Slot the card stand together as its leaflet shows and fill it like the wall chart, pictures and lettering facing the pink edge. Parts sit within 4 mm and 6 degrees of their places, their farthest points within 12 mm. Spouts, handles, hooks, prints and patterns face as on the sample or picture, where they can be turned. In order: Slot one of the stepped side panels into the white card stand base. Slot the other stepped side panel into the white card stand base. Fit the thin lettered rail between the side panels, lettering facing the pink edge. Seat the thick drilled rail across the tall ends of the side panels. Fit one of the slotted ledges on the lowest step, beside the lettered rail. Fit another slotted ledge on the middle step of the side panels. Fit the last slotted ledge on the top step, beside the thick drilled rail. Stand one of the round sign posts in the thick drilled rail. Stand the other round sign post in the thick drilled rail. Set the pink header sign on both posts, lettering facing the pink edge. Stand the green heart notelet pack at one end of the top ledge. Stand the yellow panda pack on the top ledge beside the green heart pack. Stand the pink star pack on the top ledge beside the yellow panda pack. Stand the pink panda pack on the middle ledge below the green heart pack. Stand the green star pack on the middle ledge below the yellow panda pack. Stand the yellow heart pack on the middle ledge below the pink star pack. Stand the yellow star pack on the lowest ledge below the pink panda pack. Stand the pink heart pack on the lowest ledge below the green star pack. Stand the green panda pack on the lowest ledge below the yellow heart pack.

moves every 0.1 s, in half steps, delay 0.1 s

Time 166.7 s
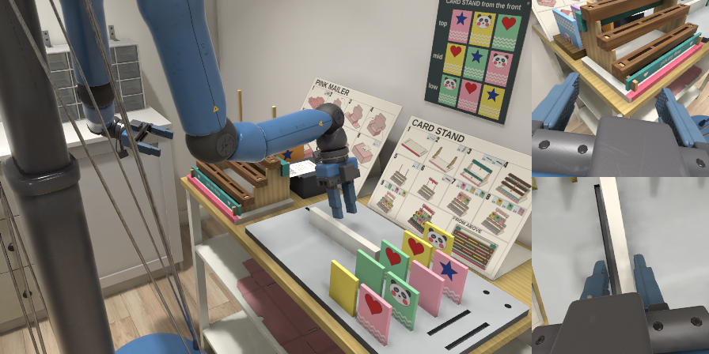C526 R547645484519594472416500445032e474580450 L420640591595525482477519405094e390580540

R500522500
R500510500
hold
R500500500
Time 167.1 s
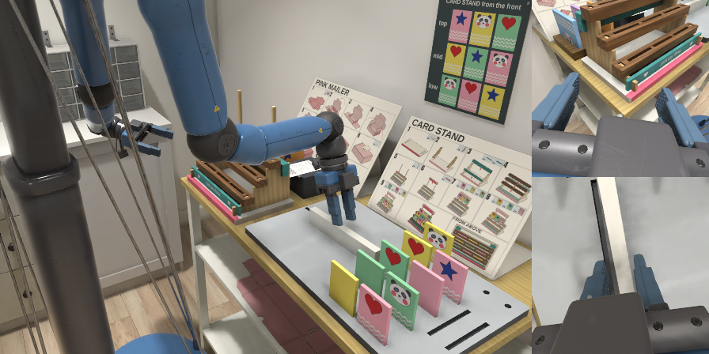C526 R547649484519594472416500445032e475580451 L420640591595525482477519405094e390580540

R500500500
R500502500
R500508500
R500518500
R500528500
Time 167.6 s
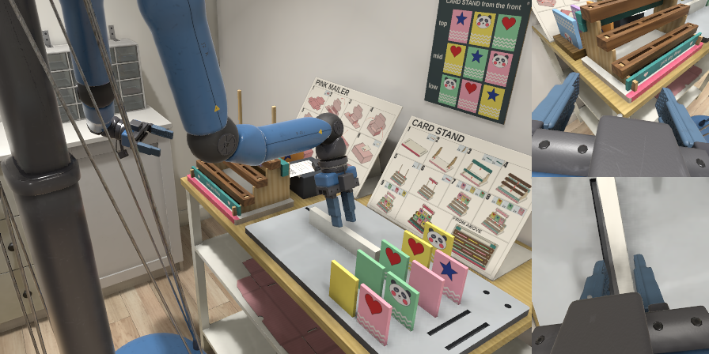C526 R547650484519594472416500445032e475580451 L420640591595525482477519405094e390580540

R498532499
R500528500
R500520500
R500510500
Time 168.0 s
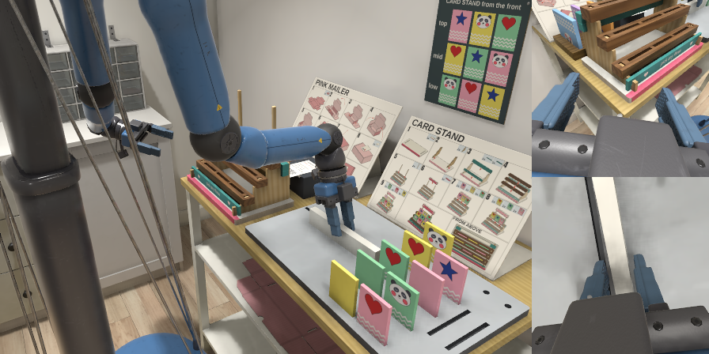C526 R547657484519594472416500445032e476580452 L420640591595525482477519405094e390580540

hold
hold
R500498500499500502480
hold
hold
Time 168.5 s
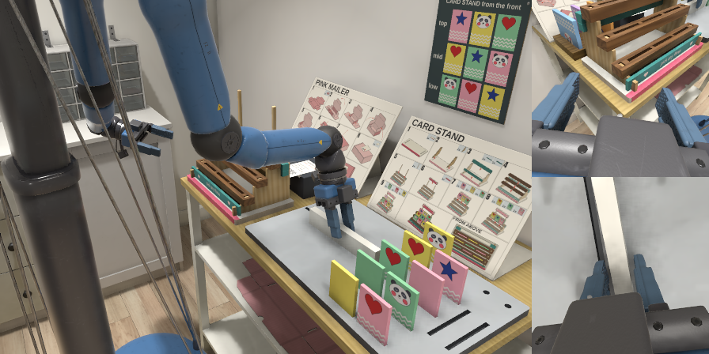C526 R547658484519594472416500445032e476579452 L420640591595525482477519405094e390580540

hold
hold
hold
R498498499
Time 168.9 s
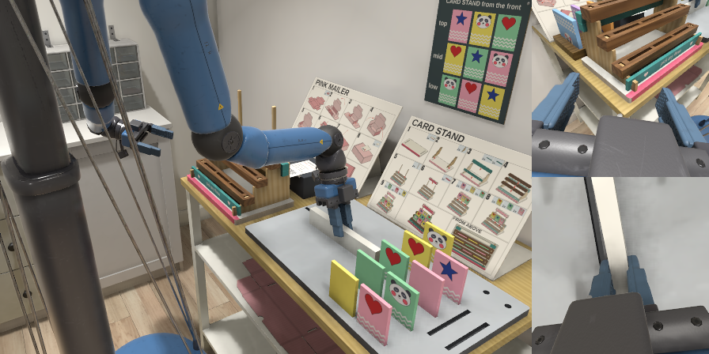C526 R547657484518594472416500445019e477579452 L420640591595525482477519405094e390580540

R500488500
R501474503501498498490
R501456513
R502442524500494500500
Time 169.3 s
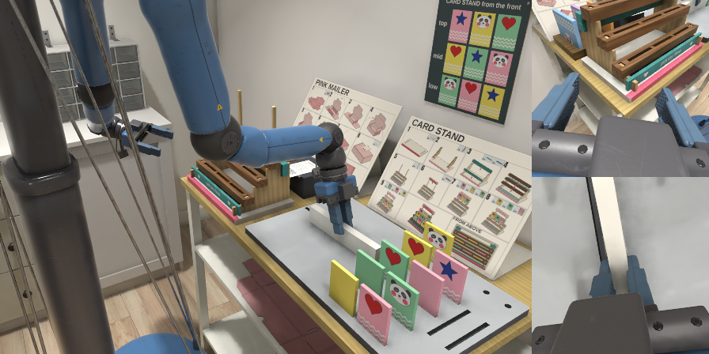C526 R547655484519594472417500445019e476580451 L420640591595525482477519405094e390580540

R503438539499482502500
R505442551500470500500
R505450549500464500500
R503458544500464500500
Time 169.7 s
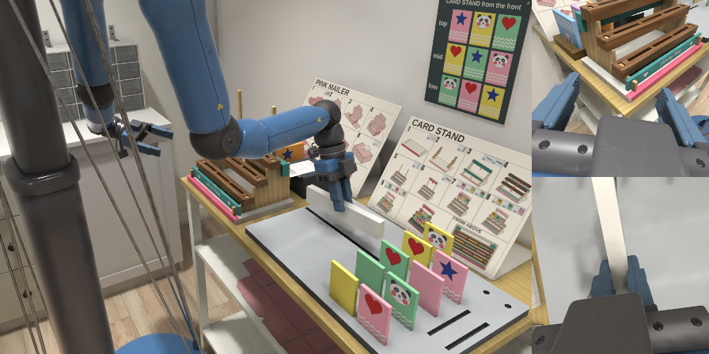C526 R548642492523594475425500434019e476579453 L420640591595525482477519405094e390580540

R501464543500464500500
R499464542500462500500
R499466542500462500500
R497468544500464500500
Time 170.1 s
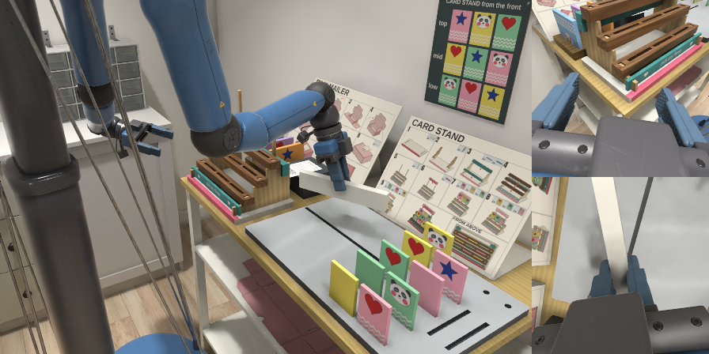C526 R548633502529594482447500415019e476579455 L420640591595525482477519405094e390580540

R497468544500464500500
R495468543500462500500
R493468542500464500500
R493470542500464500500
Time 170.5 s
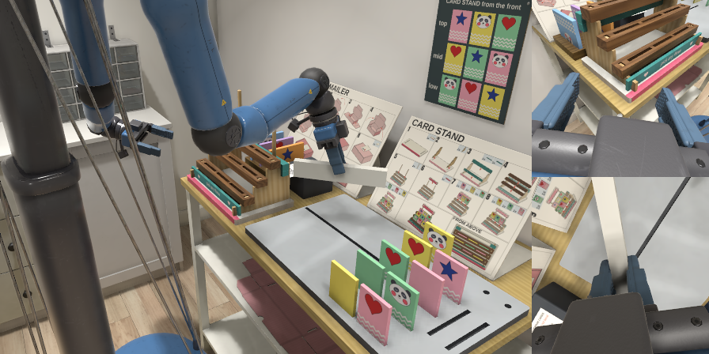C526 R547626512533594491474500403019e476579457 L420640591595525482477519405094e390580540

R490470543501462498500
R489470543503462499500
R487470542502464501500
R487470540500464500500
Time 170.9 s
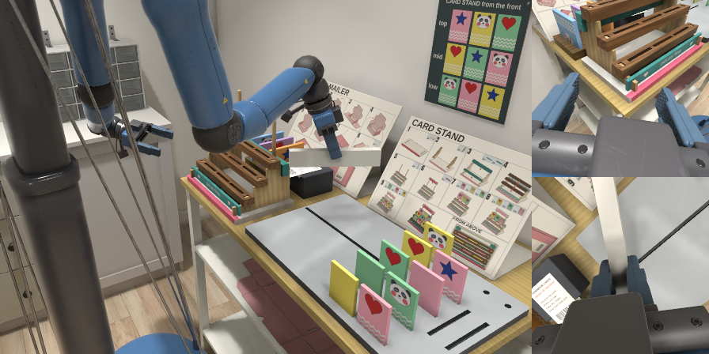C526 R545620521534594502503501400019e476578459 L420640591595525482477519405094e390580540

R487468542500464500500
R483470541500464500500
R481472540500462500500
R482470538500462500500
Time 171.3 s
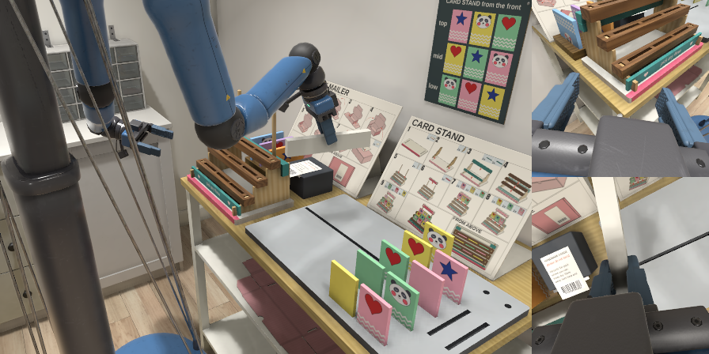C526 R542613531532594511531501405019e477577462 L420640591595525482477519405094e390580540

R478468537500464500500
R475470538500464500500
R475470538500464500500
R476470536500462500500
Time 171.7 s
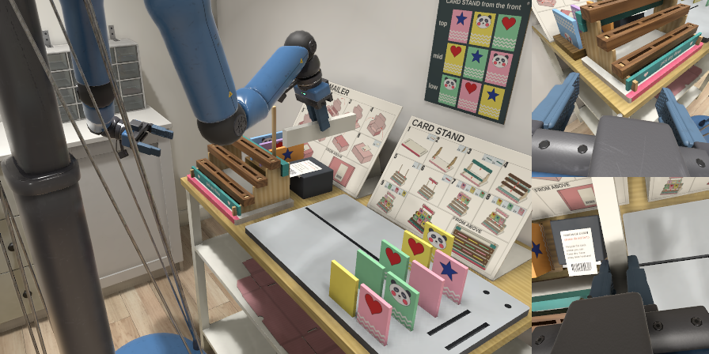C526 R537607539528594520557500418019e478576465 L420640591595525482477519405094e390580540

R473472533500462500500
R471470532500464500500
R471470532500464500500
R469470531500464500500
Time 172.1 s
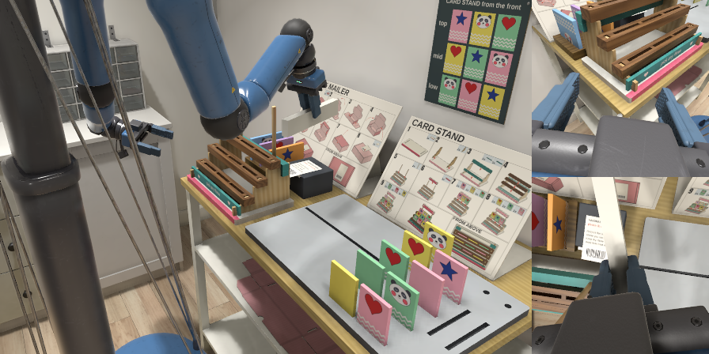C526 R531600547521594527578500437019e479575469 L420640591595525482477519405094e390580540

R467470531502464501500
R468470529502462501500
R467470526500462500500
R465472526500464500500
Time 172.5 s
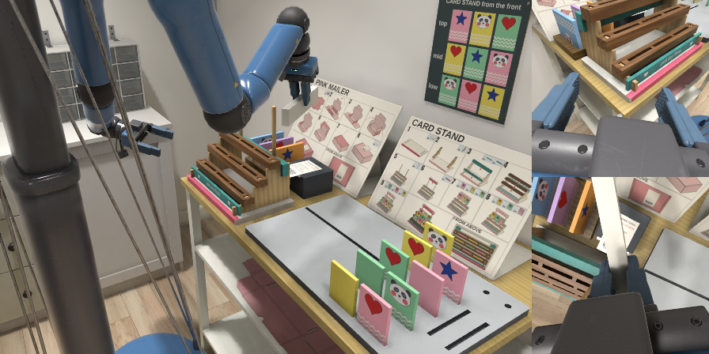C526 R525595553514594532591500459019e480573473 L420640591595525482477519405094e390580540

R465472526500464500500
R463472525500462500500
R464474523500462500500
R464476523503464499500
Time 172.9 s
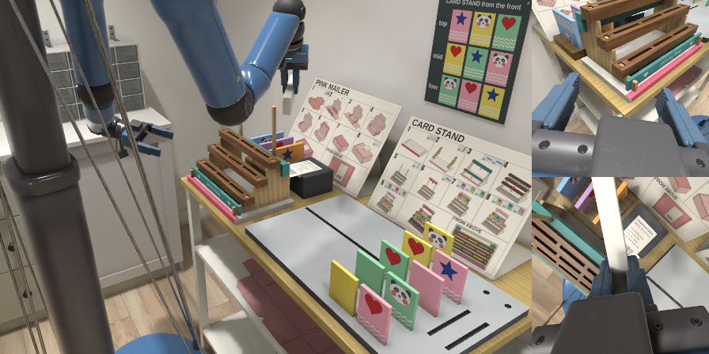C526 R516588560503594534600500491019e481571478 L420640591595525482477519405094e390580540

R463478520503464499500
R461478520503464499500
R461480520503464499500
R460484517503464499500
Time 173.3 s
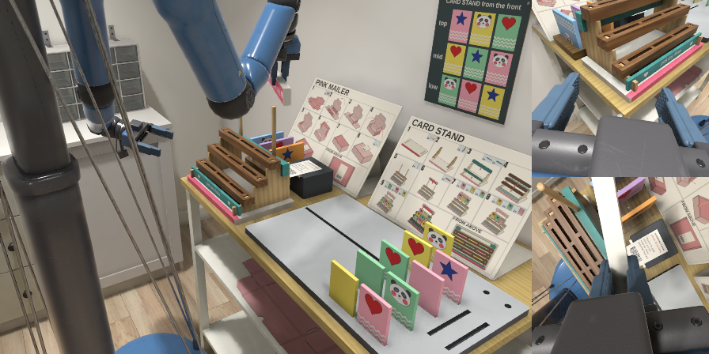C526 R509583564495593535599499516019e481568482 L420640591595525482477519405094e390580540

R460486517501464498500
R458494516501466498500
R458510516500474500500
R460526515499484502500
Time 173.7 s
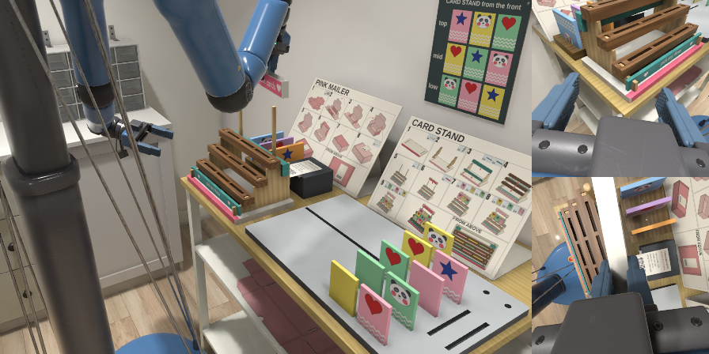C526 R500580568487593534590498543019e480567486 L420640591595525482477519405094e390580540

R473530509497494501500
R489528502496498500500
R496516499496500500500
hold
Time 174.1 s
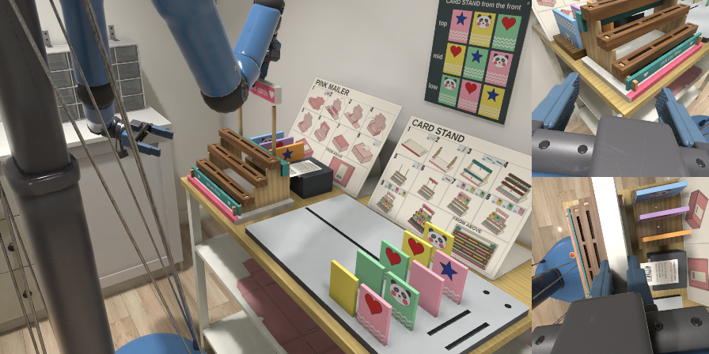C526 R492587571483594530585499552019e478567486 L420640591595525482477519405094e390580540

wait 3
R501498498
hold
R499498497
hold
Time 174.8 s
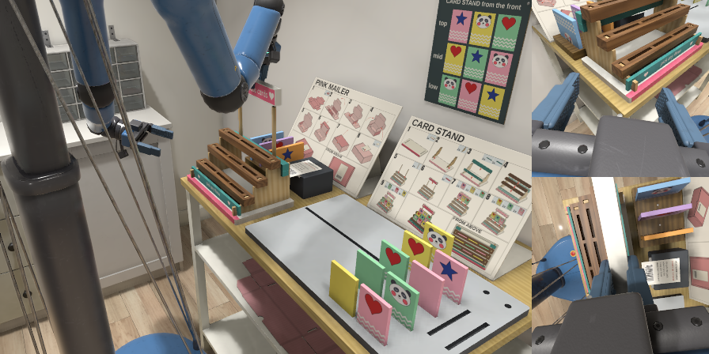C526 R492587571483594529586500552019e478567486 L420640591595525482477519405094e390580540

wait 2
R500502500
R499506502
R499508502
R499508502
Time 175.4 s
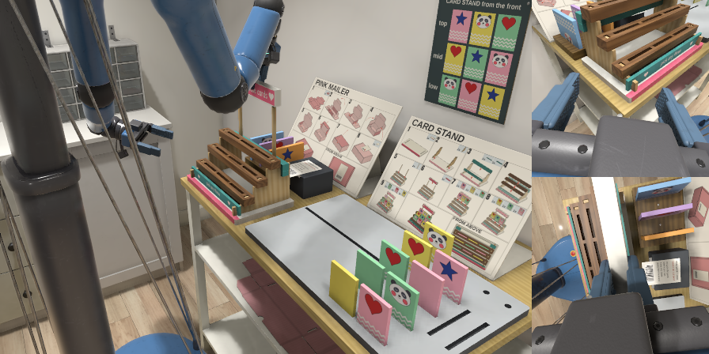C526 R492588571483594529586500552019e478567486 L420640591595525482477519405094e390580540

R500508500
R500508500
R501508498
R501508498
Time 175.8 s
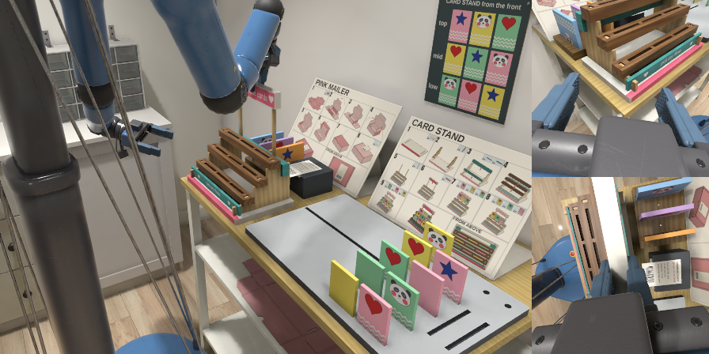C526 R492590571483594529586500552019e478567486 L420640591595525482477519405094e390580540

R500508500
hold
hold
hold
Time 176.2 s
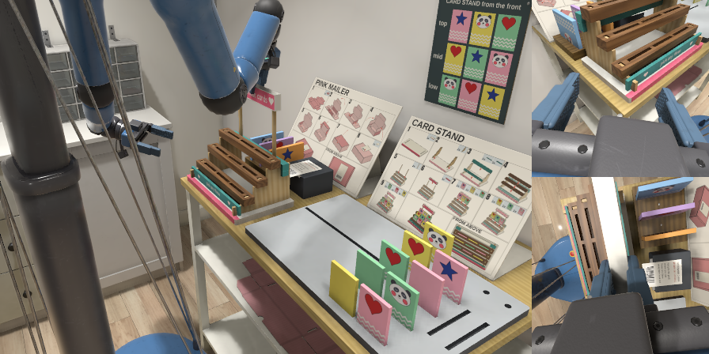C526 R492591571483594529586500552019e478568485 L420640591595525482477519405094e390580540

hold
R500504500
R500508500
R500512500
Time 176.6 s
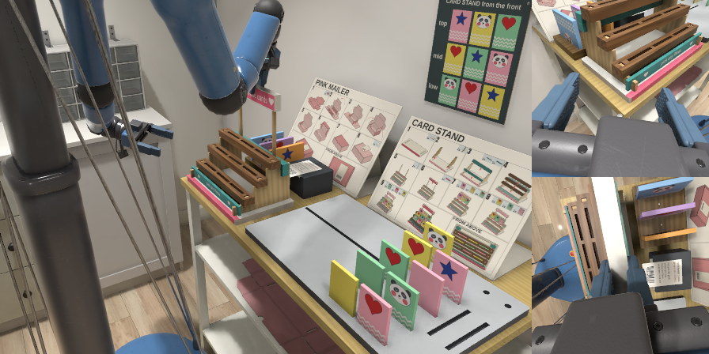C526 R492591571483594529586500552019e478568485 L420640591595525482477519405094e390580540

R501514498
R498516499
R498516499500498500500
R498516499
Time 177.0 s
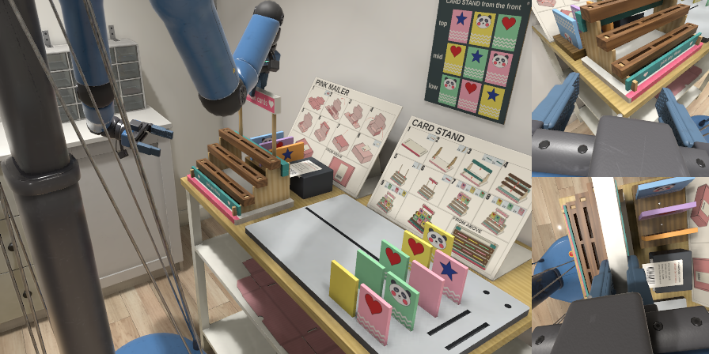C526 R492593571483594529586499552019e477568484 L420640591595525482477519405094e390580540

R498514499
R499516497
hold
R500516500
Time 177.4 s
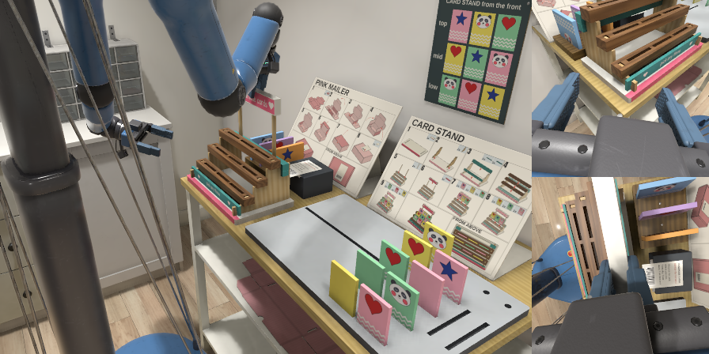C526 R492594571483594529585499553019e477568484 L419639591595525482477519405094e390580540

hold
R500514500
R501508498497500501500
R499504497497500501512
R499502497
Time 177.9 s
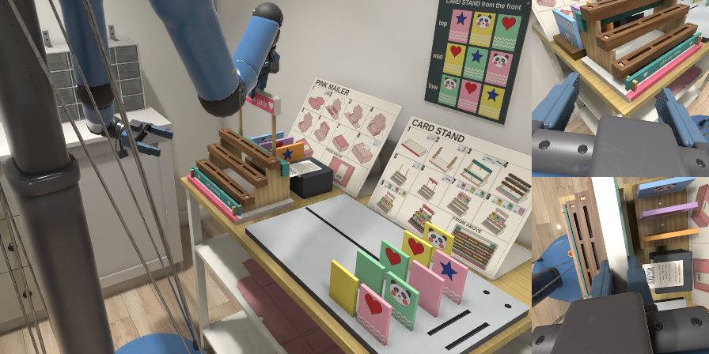C526 R492594571483594529585499553019e477568484 L419640591595525482477519405094e390580540

hold
hold
R500496500
R500482500
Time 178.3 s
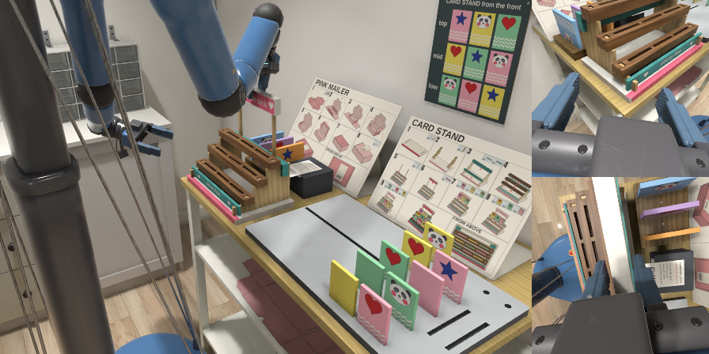C526 R492594571483594528585500553031e477568484 L420640591595525482477519405094e390580540

R500464500
R499452497504500500500
R495448492509500499500
R486464467511500498500
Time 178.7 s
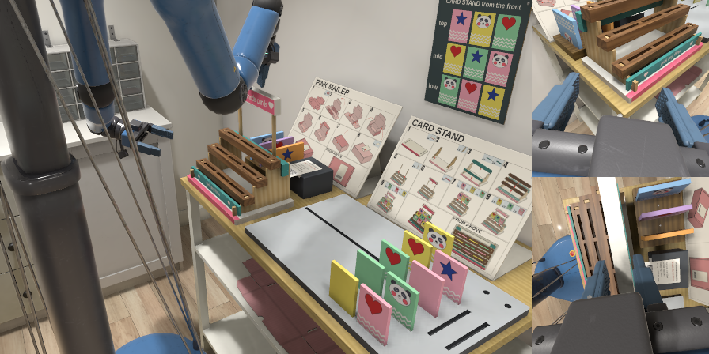C526 R492586570483594531585498552031e477567486 L420640591595525482477519405094e390580540

R479486441511500498496
R489506415509500499500
R507518400507500498491
R525526398
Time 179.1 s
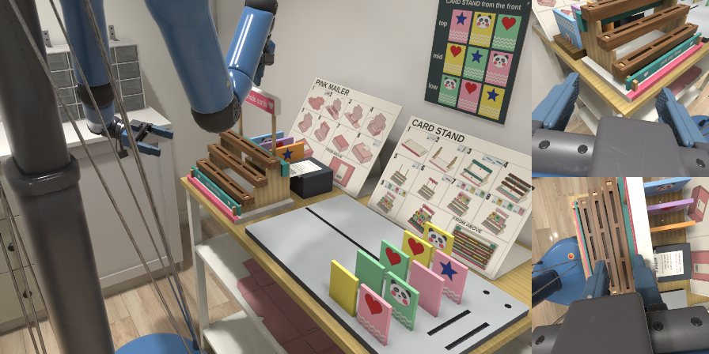C526 R489583559485592537585493552031e474574474 L420640591595525482477519405094e390580540

R538532403
R546534408500498500500
R552534410502498501500
R558536413503500499500
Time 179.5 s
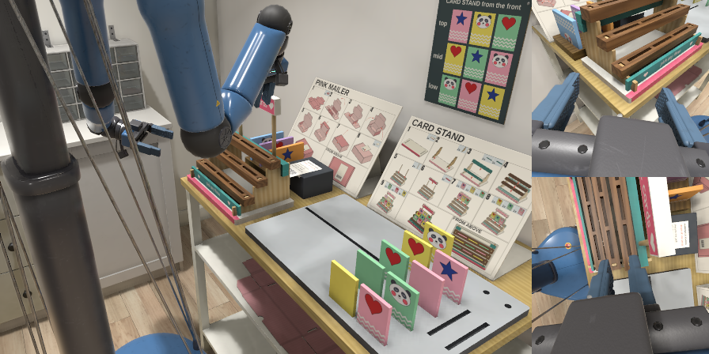C526 R498591534485591540585492552022e471580456 L420640591595525482477519405094e390580540

R559536415
R561534416502500501500
R565534417
R568536420501500498500
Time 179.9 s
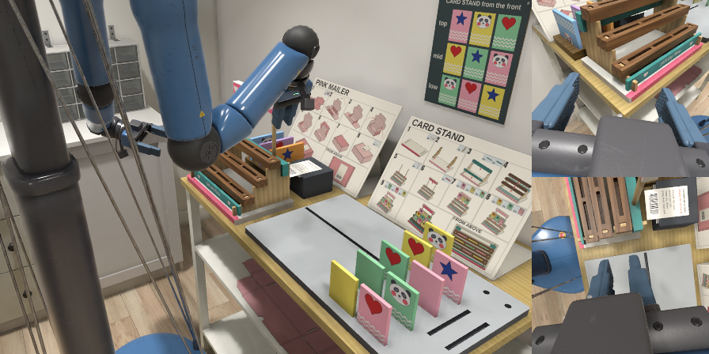C526 R509597517484590542585491552022e467581445 L420639591595525482477519405094e390580540

R568536420501500498500
R568536420
R569534421500500500500
R569534421
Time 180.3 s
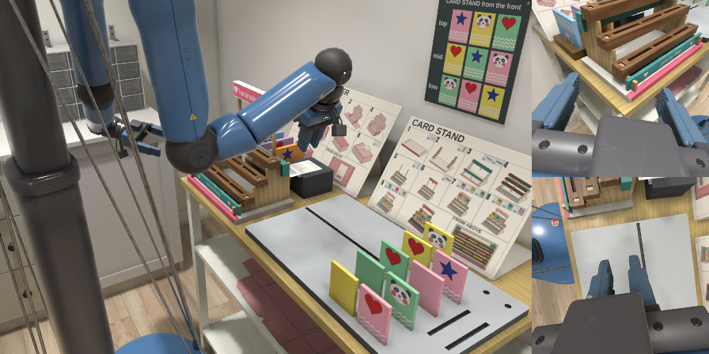C526 R526606497484589543585490552022e466581442 L420640591595525482477519405094e390580540

R569534421500502500500
R569534421
R569534421500500500500
R570534419
